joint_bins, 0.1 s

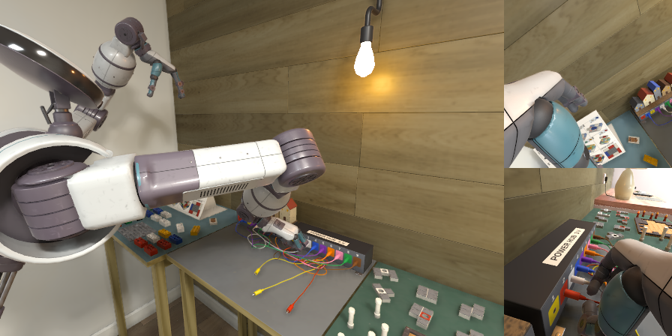R joints 123 31 -130 102 -127 92 -2, 777 -255 26, 47 -12 -88, 0 -99 13, 2, tips 24 42 133, 27 74 135, 9 54 92. L joints 139 54 -55 111 92 -115 55, 543 251 647, 0 0 -100, -100 0 0, 119, tips 21 14 152, 30 -130 154, 6 -130 154. Torso joints 464. Base. Camera -18 -770 570, 71 67 -22, 69 -73 -2

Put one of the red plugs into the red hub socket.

128 128 128 128 128 128 128 5 128 128 128 128 128 128 128 128 128 128 128 128 128 128 128 128 255 128 128 128 128 128 128 128 128 128 128 128 128 128
